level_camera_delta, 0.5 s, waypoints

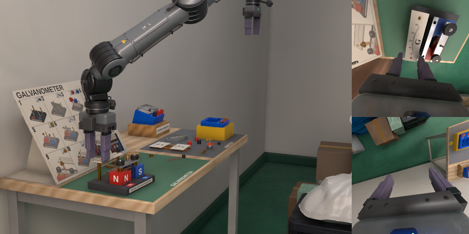R 362 25 2383, 0 100 0, -50 0 -87, 94. L -216 357 1349, 0 100 0, 87 0 -49, 40. Base. Camera 452, 0 18 98, 100 -1 0

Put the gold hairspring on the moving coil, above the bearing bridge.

R500500499 L528477570499561500492 B500500500
